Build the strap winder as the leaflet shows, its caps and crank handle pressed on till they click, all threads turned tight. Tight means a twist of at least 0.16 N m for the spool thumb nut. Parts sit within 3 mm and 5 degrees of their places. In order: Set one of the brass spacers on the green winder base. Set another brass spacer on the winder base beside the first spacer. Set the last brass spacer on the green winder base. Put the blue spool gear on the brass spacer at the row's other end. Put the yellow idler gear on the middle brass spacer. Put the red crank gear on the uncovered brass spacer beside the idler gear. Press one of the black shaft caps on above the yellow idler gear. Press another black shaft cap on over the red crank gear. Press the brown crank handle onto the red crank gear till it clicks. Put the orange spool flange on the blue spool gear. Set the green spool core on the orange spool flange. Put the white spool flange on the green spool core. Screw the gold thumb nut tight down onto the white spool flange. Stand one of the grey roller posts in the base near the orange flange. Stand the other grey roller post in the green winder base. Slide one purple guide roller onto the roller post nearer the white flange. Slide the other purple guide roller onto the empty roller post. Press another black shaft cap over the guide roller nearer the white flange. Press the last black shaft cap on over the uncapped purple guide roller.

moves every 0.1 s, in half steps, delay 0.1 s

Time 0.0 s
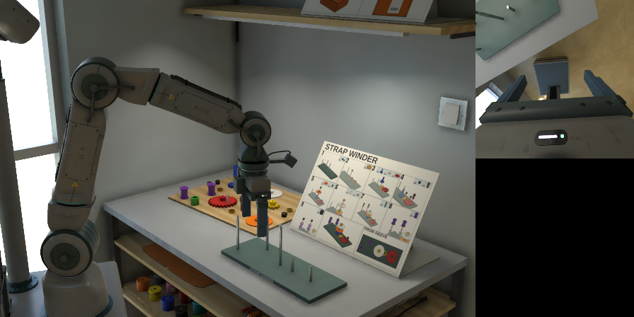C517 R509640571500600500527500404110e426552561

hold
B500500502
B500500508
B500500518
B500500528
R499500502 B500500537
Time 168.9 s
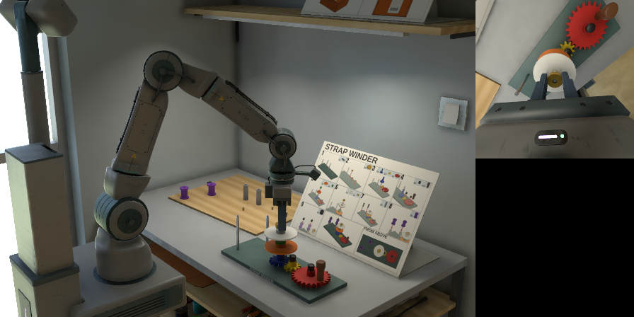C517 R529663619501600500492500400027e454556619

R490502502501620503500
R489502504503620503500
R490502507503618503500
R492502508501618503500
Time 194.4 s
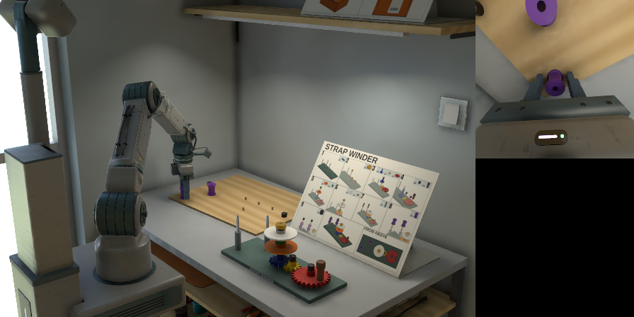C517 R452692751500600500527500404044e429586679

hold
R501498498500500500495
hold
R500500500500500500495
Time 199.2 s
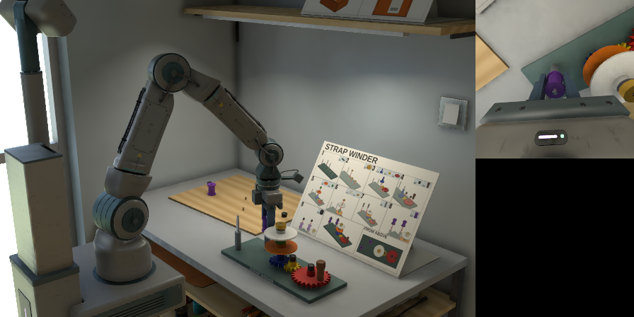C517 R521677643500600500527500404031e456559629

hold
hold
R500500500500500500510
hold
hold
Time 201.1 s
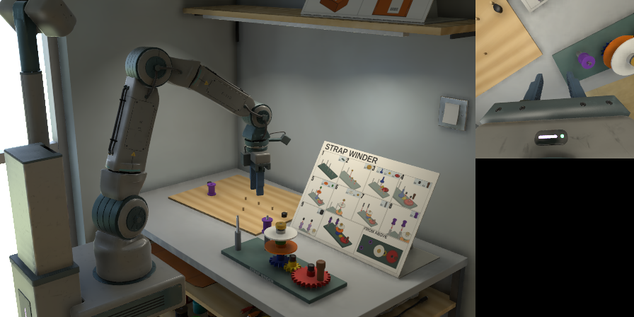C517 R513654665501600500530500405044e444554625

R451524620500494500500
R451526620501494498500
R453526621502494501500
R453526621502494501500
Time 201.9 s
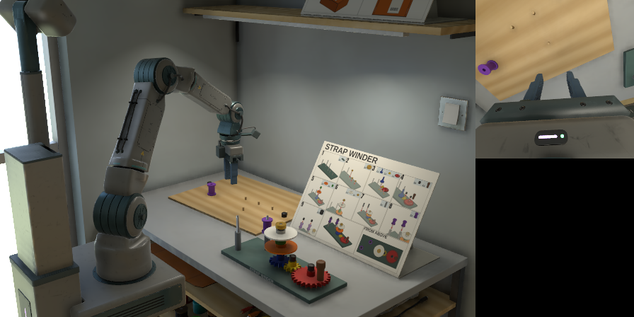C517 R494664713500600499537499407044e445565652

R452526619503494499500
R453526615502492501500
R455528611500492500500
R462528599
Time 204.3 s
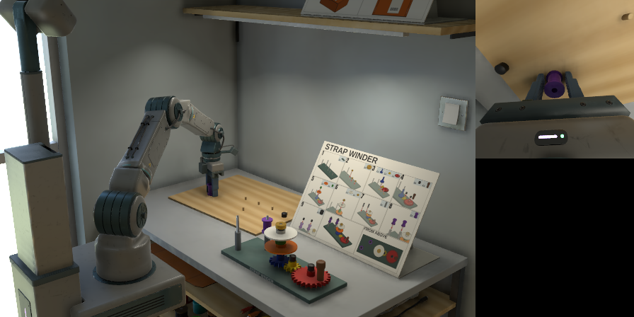C517 R476693759500600500544500410039e445598685

R500500500500500500495
hold
R500500500500500500495
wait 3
R502482486e491482491
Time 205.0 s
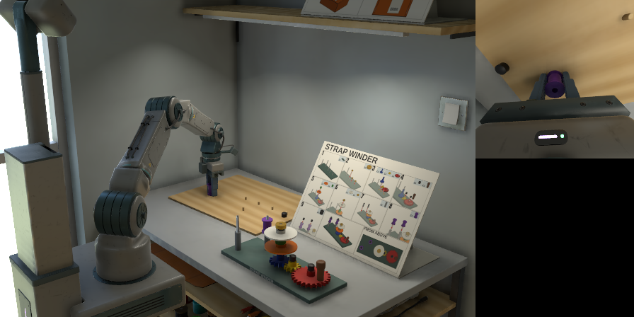C517 R476693759500600500544500410030e445598685

R506466468
R515454432
R523458399
R529460377500500500500
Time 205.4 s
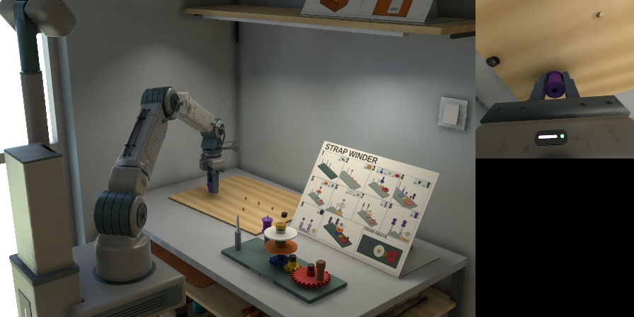C517 R477687753500600500544500410030e443591680

R528462368
R529464366498498499500
R530464364
R530466364
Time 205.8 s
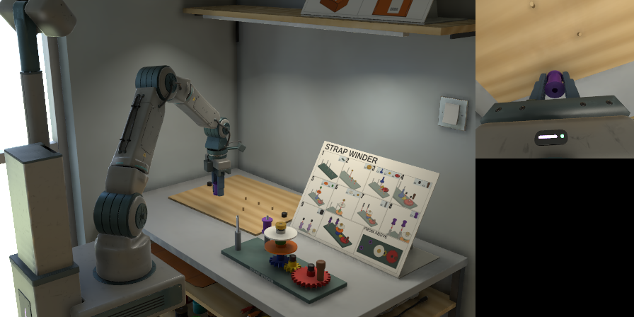C517 R484678722500600500545500411030e443572663

R530466364499498502500
R532466365
R532466365
R532466365498500499500
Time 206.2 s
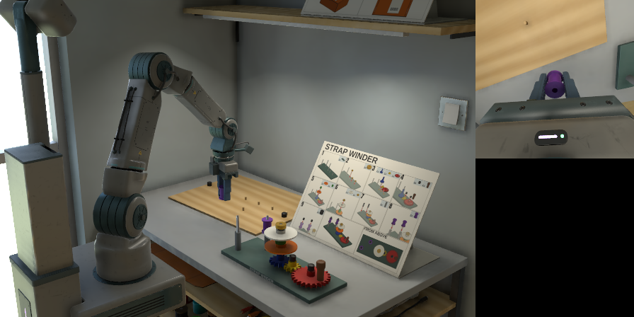C517 R490671694500600501546501411030e443560643

R530466364
R531468367498498499500
R530472369
R527476381
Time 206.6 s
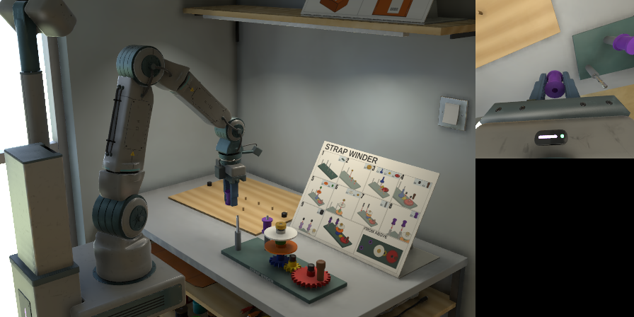C517 R495664666500600501546500411030e439553624

R524482397
R520494421
R514504443
R509506471
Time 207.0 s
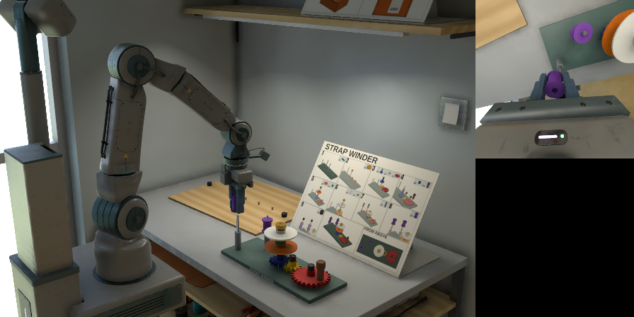C517 R499662645500600500546500411030e436551613

R502502490500498500500
hold
R499500502500500500500
hold
hold
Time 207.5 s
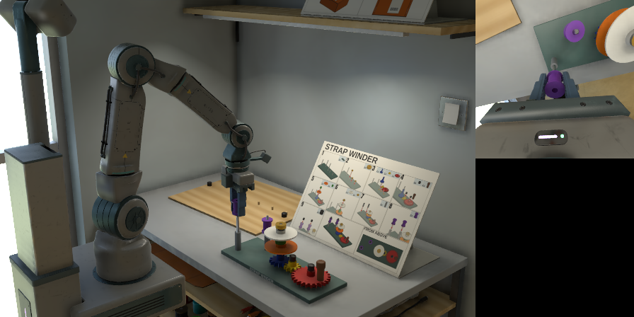C517 R500662643500600500547500412030e436551613

R501502503
R501508503
R501514503
R500522500
R500540500
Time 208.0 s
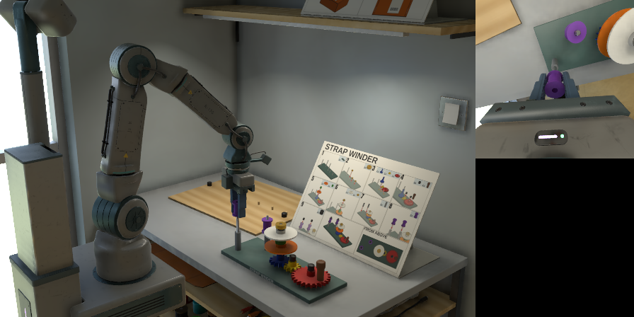C517 R500664644500600500547500412030e437551614

R500556500
R500554500
R500542500
R500524500
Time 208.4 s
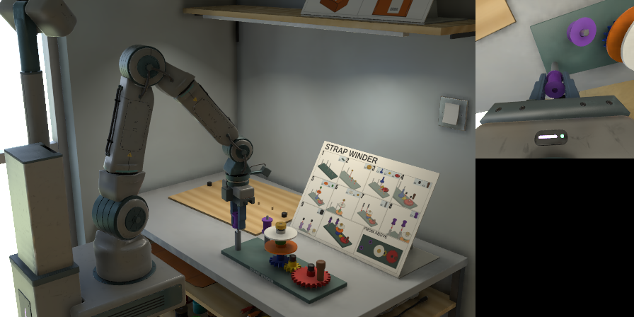C517 R500674643500600500547500412030e442553620

R500510500
hold
hold
R500502500499500502511
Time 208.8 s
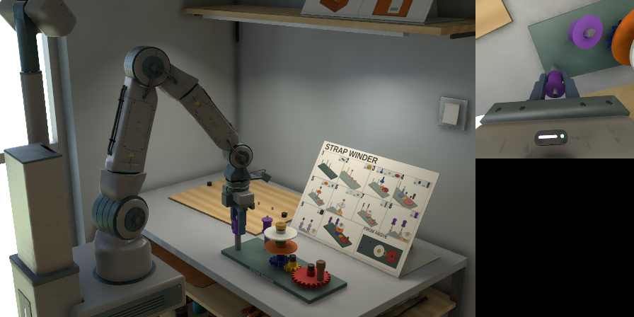C517 R500677643500600500547500412030e444553622

hold
hold
hold
R500498500
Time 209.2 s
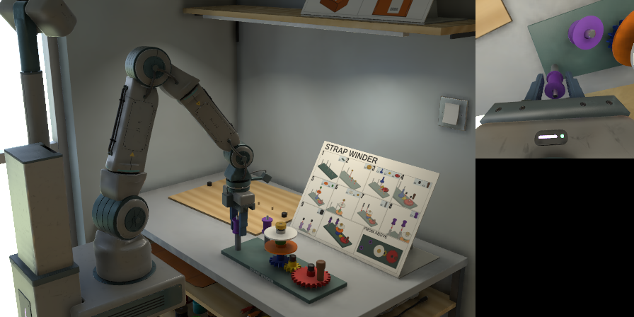C517 R500677643500600500547500412041e444554622

hold
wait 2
R500478500
R500456500
R498438499
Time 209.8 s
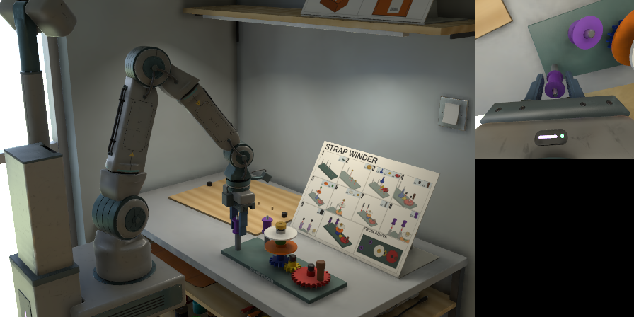C517 R500676644499600500547500412041e443553621

R503434503500500500495
R519438530
R538450563500498500495
R556476595500488500500
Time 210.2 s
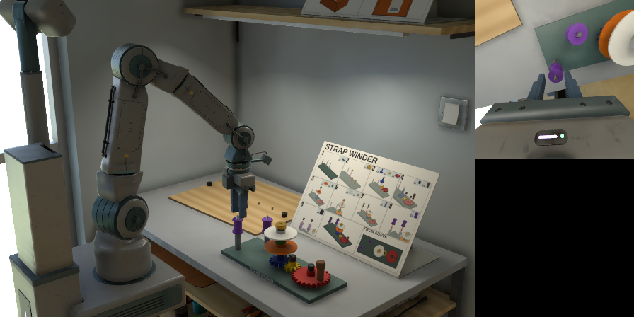C517 R501662646500600500547500412036e437551615

R566500613500480500500
R572516619500478500500e563540600
R571524621500480500500
R569528620501482498500
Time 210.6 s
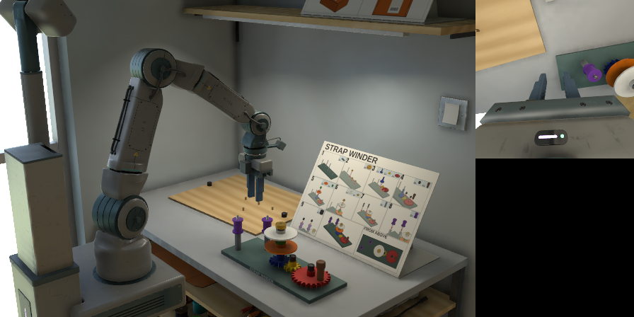C517 R515660667499600500557500418031e448557631

R570532619501482498500
R568538609503480499500
R561546599503480499500
R548558583503486499500
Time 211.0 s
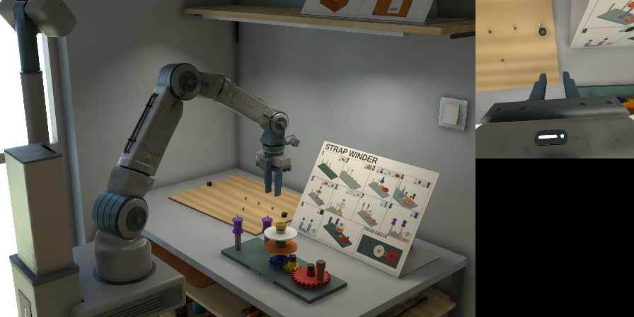C517 R529667692500600499568500426031e462570649

R539568565
R524566539
R514554517
R505530504
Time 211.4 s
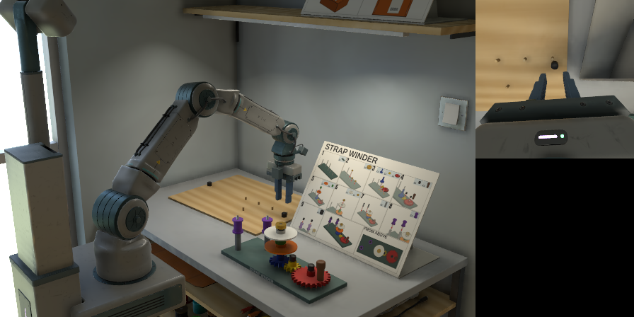C517 R537680706499600500572500431031e472584660

R502512501
hold
hold
R500514500
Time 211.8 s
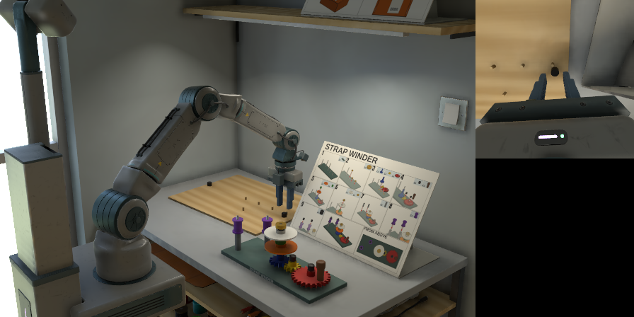C517 R538684706500600500572500431031e473586661

R500530500
R501540498
R501534498
R500520500
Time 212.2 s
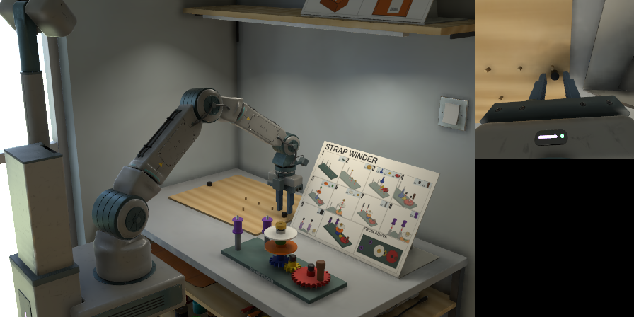C517 R538689706500600500572500431031e474588662

hold
R500500500
R501500498500500500469
hold
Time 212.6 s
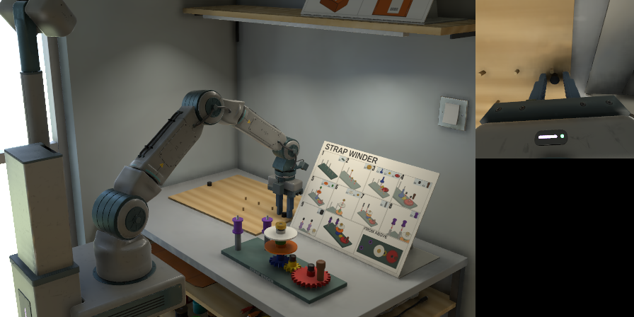C517 R538692706500600500572500430031e475589662

R500500500
hold
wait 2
R500476500
R500450496
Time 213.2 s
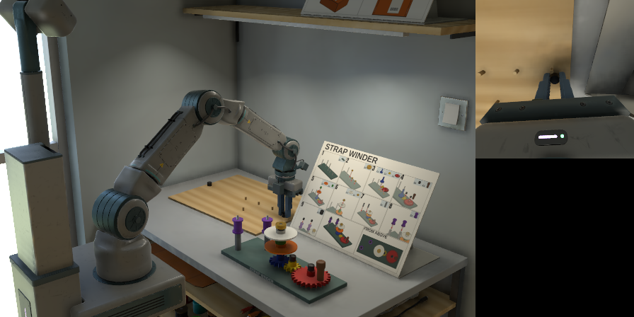C517 R538692706500600500572500431016e475589662

R494422475
R486410448
R479414414
R473432389e453424433
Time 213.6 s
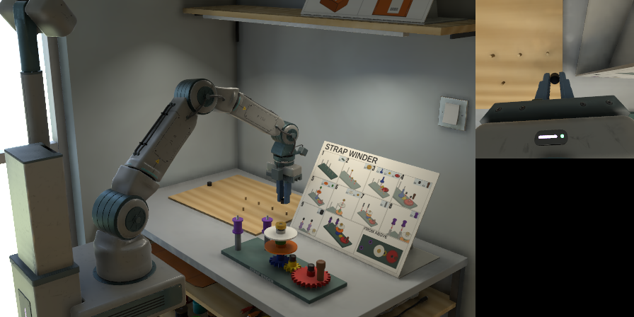C517 R536675699500600501572500431016e471580656

R468450374
R466462369
R466470365
R468472365
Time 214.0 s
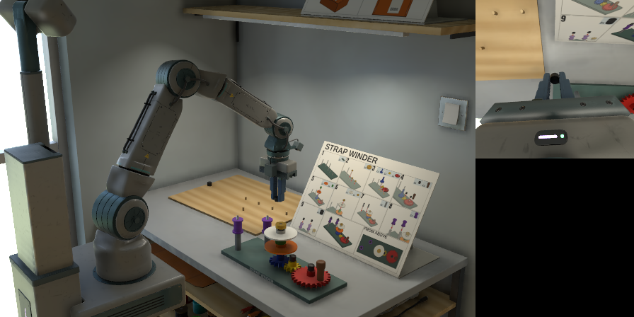C517 R529665673500600501572500430016e461565641

R468478374
R471484388
R478498416
R486508443
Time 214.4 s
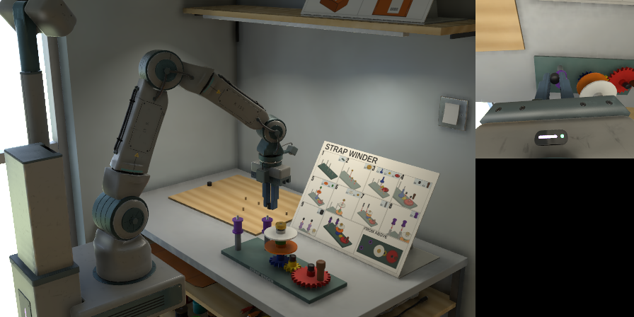C517 R523661648500600501572500430016e452556625

R494508473
R500502491
hold
hold
hold
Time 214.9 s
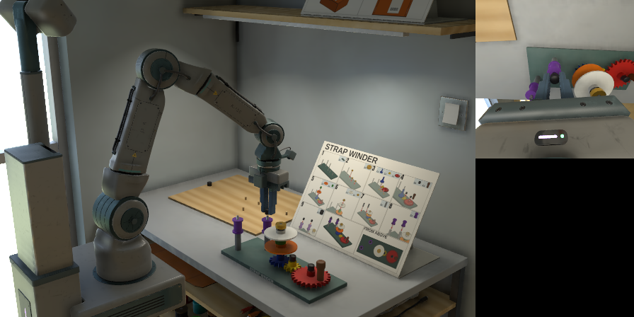C517 R521662643500600500572500430016e450555622

R498502499
R496506498
R498512499
R498516499
R500522500
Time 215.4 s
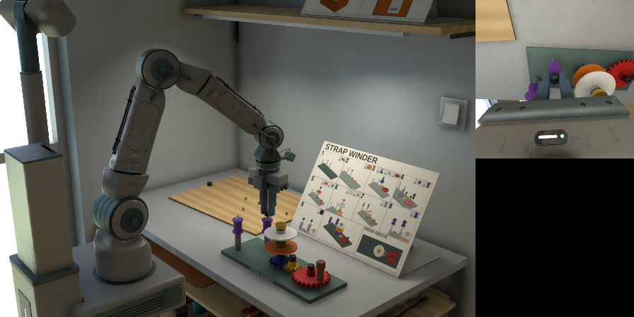C517 R521664643500600500572500430016e450555622

R500522500
R500524500
R500530500500500500500
hold
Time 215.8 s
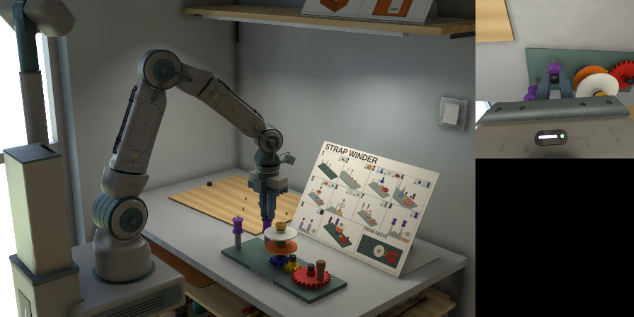C517 R521666643501600501572500430017e452556623

R500528500
hold
hold
R500508500
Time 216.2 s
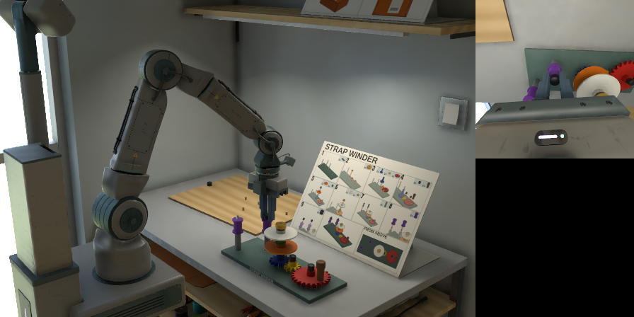C517 R521667643501600501572500430017e452556624

R500498500
R500494500
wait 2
R500494500500500500510
hold
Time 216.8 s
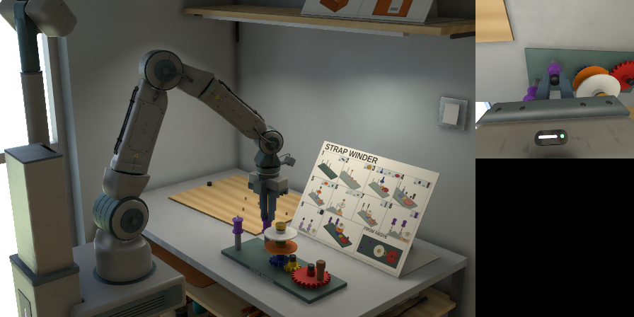C517 R521667643500600501572500430016e452556623

hold
hold
hold
hold
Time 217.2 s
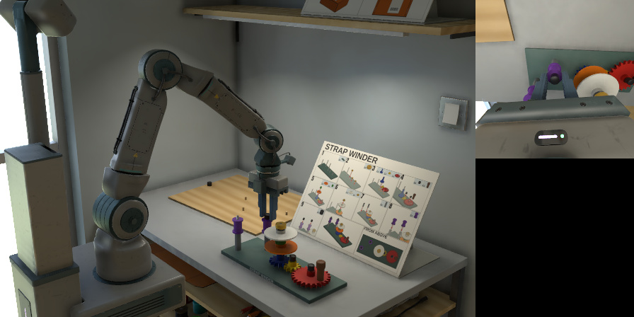C517 R521666643500600501572500430026e452556623

R499482502
R496466509500500500503
R483468543
R470486583500498500500
